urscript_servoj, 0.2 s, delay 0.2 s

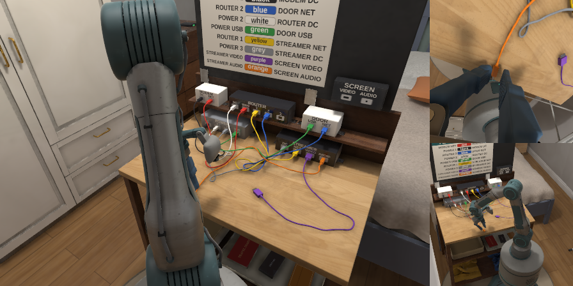R joints -36 12 127 -16 54 -140, 345 159 48, -3 -30 -95, 14 -95 30, 20. Torso joints 22. Base. Camera -209 -198 645, 74 37 -56, 42 -91 -5
servoj([-0.6278, 0.2091, 2.2230, -0.2849, 0.9387, -2.4487])
rq_move(198)
set_torso([0.022])
set_base([0.000, 0.000, 0.0000])

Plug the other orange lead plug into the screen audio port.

servoj([-0.6232, 0.2338, 2.2383, -0.3025, 0.9017, -2.4458])
